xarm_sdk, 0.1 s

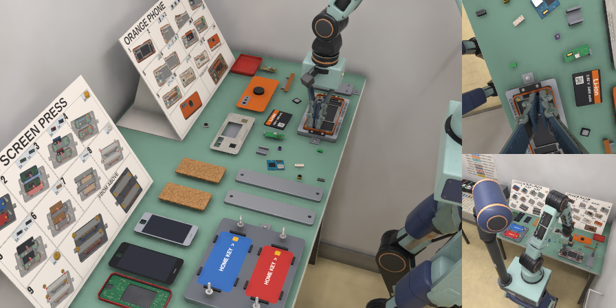R 400 -104 39, 1 0 -100, 100 -2 1, 5. Base. Camera 233 1107 933, 24 -73 -64, -95 -33 2
arm.set_servo_cartesian([400.5, -104.2, 38.5, 179.7, 0.2, 88.9])
arm.set_gripper_position(29)
base.move(0.0, 0.0, 0.0)

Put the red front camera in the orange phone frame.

arm.set_servo_cartesian([400.3, -104.1, 38.1, 179.6, 0.2, 88.9])
arm.set_gripper_position(3)
base.move(0.0, -0.1, 0.0)
